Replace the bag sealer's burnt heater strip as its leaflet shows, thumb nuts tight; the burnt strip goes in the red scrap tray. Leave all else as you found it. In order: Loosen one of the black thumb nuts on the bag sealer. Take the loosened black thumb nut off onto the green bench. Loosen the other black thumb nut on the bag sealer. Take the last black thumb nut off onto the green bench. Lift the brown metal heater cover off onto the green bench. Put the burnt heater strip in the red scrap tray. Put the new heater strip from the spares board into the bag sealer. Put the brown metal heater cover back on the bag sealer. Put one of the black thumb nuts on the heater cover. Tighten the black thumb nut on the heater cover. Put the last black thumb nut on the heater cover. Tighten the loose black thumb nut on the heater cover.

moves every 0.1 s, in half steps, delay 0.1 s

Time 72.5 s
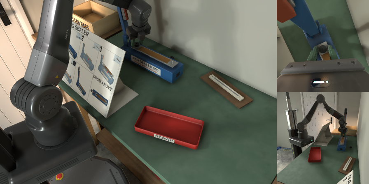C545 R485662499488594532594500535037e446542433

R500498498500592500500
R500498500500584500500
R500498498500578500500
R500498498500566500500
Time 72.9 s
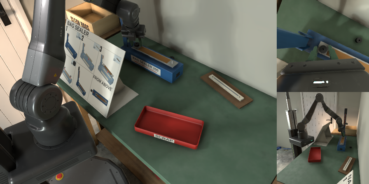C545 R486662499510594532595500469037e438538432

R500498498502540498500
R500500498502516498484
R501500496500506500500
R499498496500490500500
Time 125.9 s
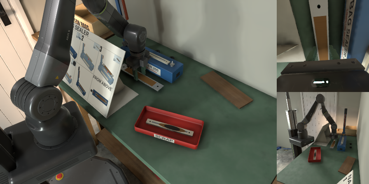C545 R488679457500600500569500572043e449542431

R530424533
R541432546
R549444556
R553452558502498500500
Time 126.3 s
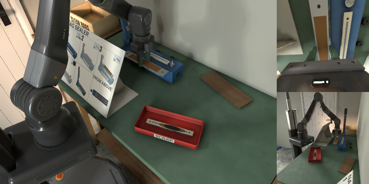C545 R495664465500600500569500572043e446537426

R548464555
R539476545
R527492528
R514508513
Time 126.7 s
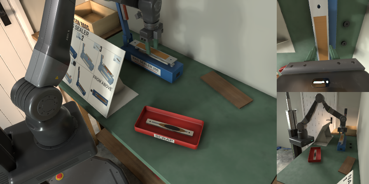C545 R505657477500600500569500573043e449541429

R505508505
R500502500
hold
hold
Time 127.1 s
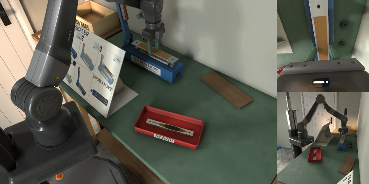C545 R506659478500600500569500573043e451543431

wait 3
R500500498
R500504498
R498508498
R498510498
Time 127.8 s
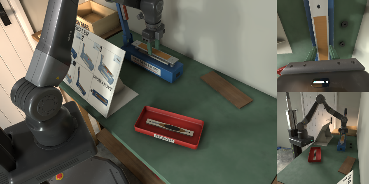C545 R507660478500600500569500573043e451543431

R498508500
R500508498
R498508498
R498510498
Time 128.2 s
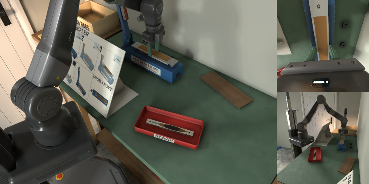C545 R507662478500600500569500573043e452544432

R498510498
R500508498
R500506498
hold
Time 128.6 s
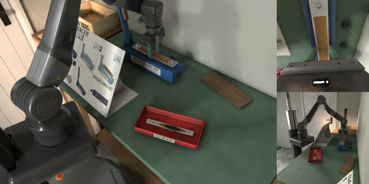C545 R507665478500600500569500573043e452545433

hold
R498498498500500500500
hold
R498500498500500500515
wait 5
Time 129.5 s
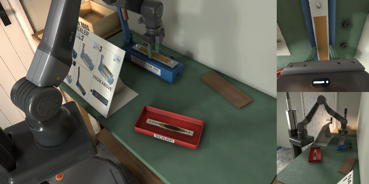C545 R506665478500600500569500573049e452546433

hold
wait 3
R498480498
R499466504502498500500
R505464526507496508500
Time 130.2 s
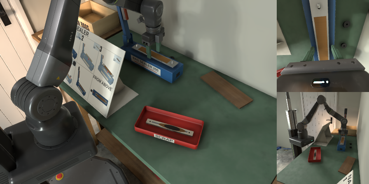C545 R506662478500600500568500573058e452545432

R510474551509492514486
R515496573513490517500
R515518585515488517500
R515530585514488519500
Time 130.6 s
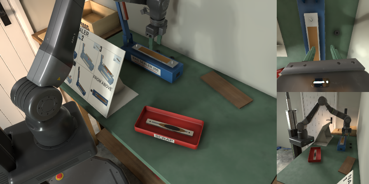C545 R509660491489599507564501577044e455548435

R513534581516488520500
R511540564515490516500
R507542544512492513500
R503536523510494510500
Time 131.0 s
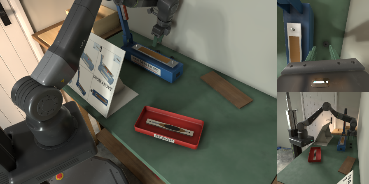C545 R512668507476596516557501582044e463564444

R500526508507496508500
R500512500
R498502498502500500500
hold
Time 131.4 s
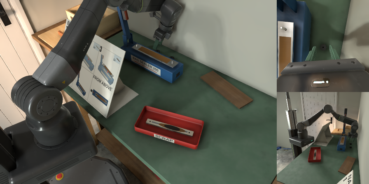C545 R512673509471594518555501584044e467570446

hold
R500498498
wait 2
R498516498
R498532498
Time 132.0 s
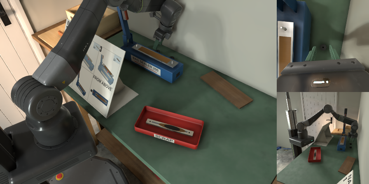C545 R512673509471594519555500584044e467570446

R500538500
R500534500
R498526498
R499518496
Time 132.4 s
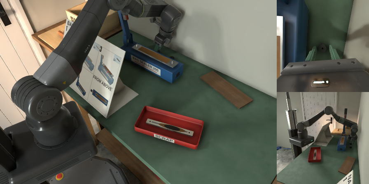C545 R512681509471594519555500584044e469575448

R498508498
R500502498
hold
R500498498500500500477
hold
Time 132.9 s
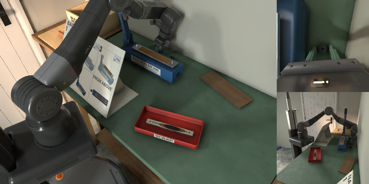C545 R512683509471594519555500584044e469576449

hold
hold
hold
hold
R498498498500500498493
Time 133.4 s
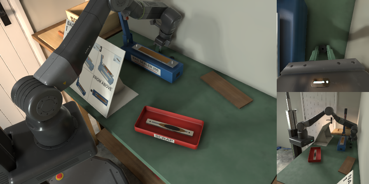C545 R512683509471594518555500584026e469576449

R498498498500500498504
hold
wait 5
R498478498
R497458497502496500500
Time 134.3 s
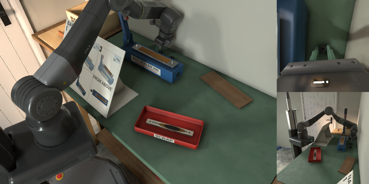C545 R512684509472594518555500584026e469576449

R487436493502490500500
R474424486500486502500
R455422480498484500500
R438432476500484500500
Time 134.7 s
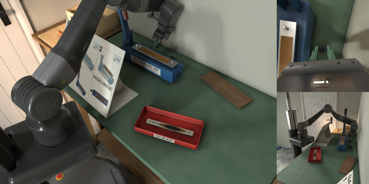C545 R509671508470594517550500587026e465568446

R422446471500484500500
R419460468500484502500
R424474472500486502500
R436482476500488502500
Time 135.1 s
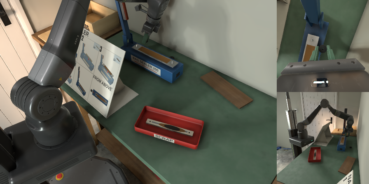C545 R494659503469594514539499592026e455554440

R453488482500490500500
R468490485500494500500
R484494490
R495498495500498500500
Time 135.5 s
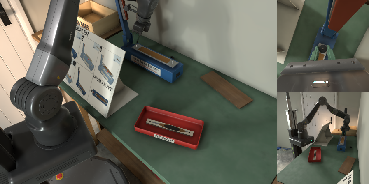C545 R483657499468594511532500595026e449547438

hold
hold
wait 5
R500500498
R505502497
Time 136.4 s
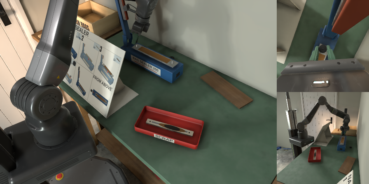C545 R483657499468594511531500595026e449547437

R507504495
R509506496
R509506496500502500500
R505506495
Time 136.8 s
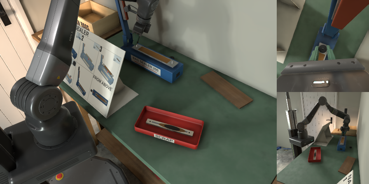C545 R484658498467594511531500595026e450548438

R503506497500500500500
R500506498
R500506498
R498508498
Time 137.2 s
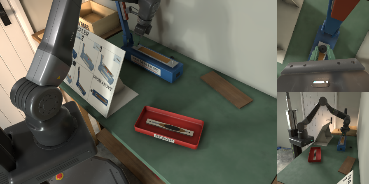C545 R485660498467594511532500595026e451549439

R498508498
R498506498
hold
hold
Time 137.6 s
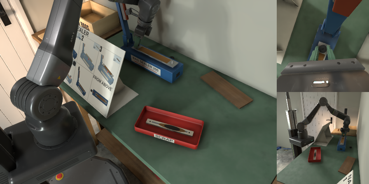C545 R485662498467594511532500595026e451550439

R498498500500550500500
R498498500500600500500
R500498502500618500500
R500498500500616500500
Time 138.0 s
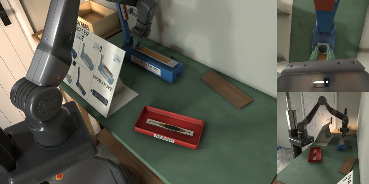C545 R485662498474594522564500577026e449546436

R500498500500608500500
R500498500500598500500
R502498500500590500500
R502498500500584500500
